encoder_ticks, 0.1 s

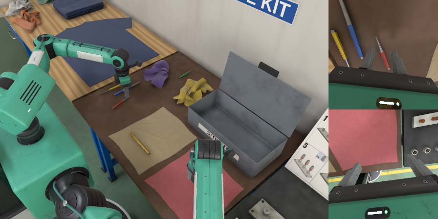R joints 118 79 -103 125 -77 99 -134, 426 -390 156, 0 0 -100, 0 -100 0, 110. L joints 97 56 -97 111 93 -87 36, 541 281 64, 1 0 -100, -31 -95 0, 39. Torso joints 502. Base. Camera 49 -682 1012, 43 56 -71, 78 -62 -2
3394,2949,875,3468,1169,3174,523,110,3151,2690,945,3316,3104,1057,2462,39,502,0,0,2048

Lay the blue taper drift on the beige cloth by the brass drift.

3391,2950,873,3469,1165,3170,523,110,3159,2713,930,3290,3099,1063,2488,40,505,0,0,2048
